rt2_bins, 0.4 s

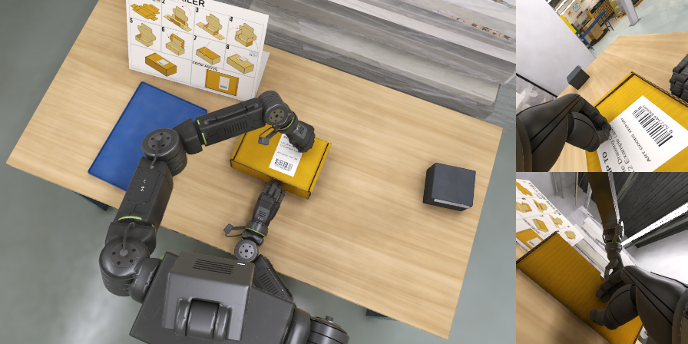R 422 16 840, 81 -3 -59, 59 -2 81, 19, tips 12 23 104, 17 55 105, 3 55 106, -10 56 102, -23 57 91. L 554 -21 895, 0 0 -100, 0 100 0, 0, tips 12 -38 101, 18 -43 105, 4 -40 105, -11 -42 102, -23 -43 92. Base. Camera 95 -60 2165, 26 9 -96, 37 -93 1

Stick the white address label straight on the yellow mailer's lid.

0 128 128 128 128 128 128 193 128 128 128 128 128 128 128 128 128 128 128 128 128 128 128 85 129 127 128 128 128 255 128 128 128 128 128 128 128 128 128 128 128 128 128 128 128 128 128 128
